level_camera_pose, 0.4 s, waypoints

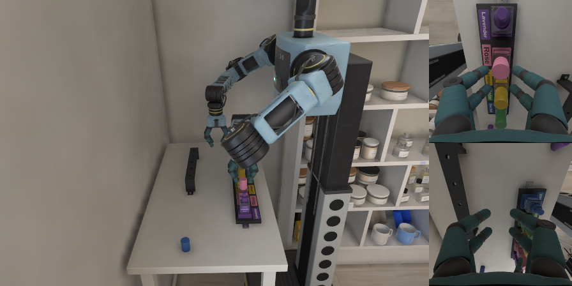R -12 578 1127, 0 100 -1, 100 0 1, 30, tips 18 -23 131, 19 23 131, -19 23 131, -19 -23 131. L 84 624 921, 2 100 -1, -100 2 1, 36, tips 19 26 131, 19 -26 131, -19 -24 131, -19 24 131. Base. Camera 741, -2 46 89, 100 4 0
R497644532500600499600500501030t500500500i500500500m500500500r500500500 L521656480502600499400502501036t500500500i500500500m500500500r500500500 B500500500

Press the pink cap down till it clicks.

Rm500501500 L521651480500600499400500502013t500491498i500511498m500510498r500491498
